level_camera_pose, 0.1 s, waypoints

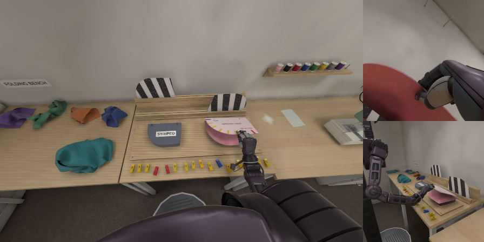R 294 533 321, -8 24 97, -2 -97 24, 0, tips 13 32 103, 21 41 105, 5 41 104, -9 36 47, -19 35 43. Base. Head -12 53. Camera 672, 0 80 60, 100 0 0
R573633330492524597498403524000t500500500i500500500m500500500r500500500l500500500 B500500500 E500500

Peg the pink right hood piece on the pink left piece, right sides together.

R573633331t503532482i495487493m498482487l501499500 E501500
